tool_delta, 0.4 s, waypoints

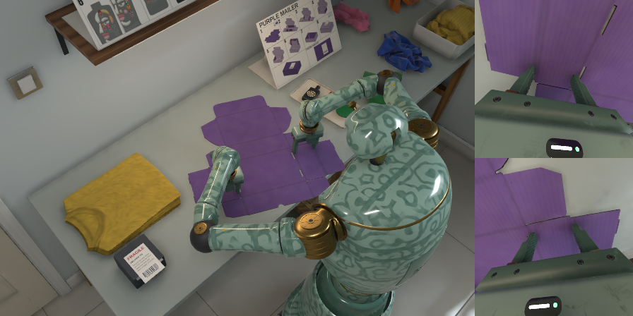R 264 1407 1104, 0 100 -1, 95 0 30, 70. L -36 1407 895, 0 100 1, 95 0 31, 70. Base. Camera 1422, 0 80 60, 100 0 0

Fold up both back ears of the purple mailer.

R505499503499500500501 L498502504500498500500 B500500500
